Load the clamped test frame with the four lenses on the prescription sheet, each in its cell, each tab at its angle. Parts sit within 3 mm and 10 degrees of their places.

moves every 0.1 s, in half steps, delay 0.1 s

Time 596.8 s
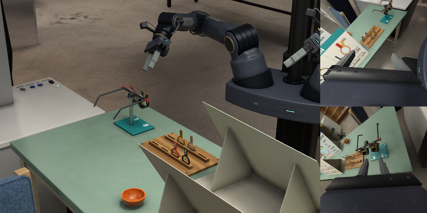C525 R488680722465561429448550569030e545663830 L600647642424565500528532590110e698583692

hold
hold
hold
hold
hold
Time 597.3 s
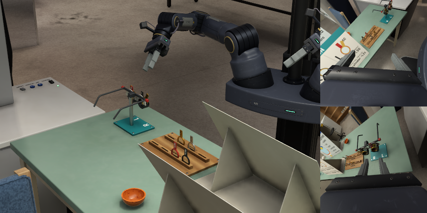C525 R487679722465561429448550569030e545663830 L600647642424565500528532590110e698583692

done
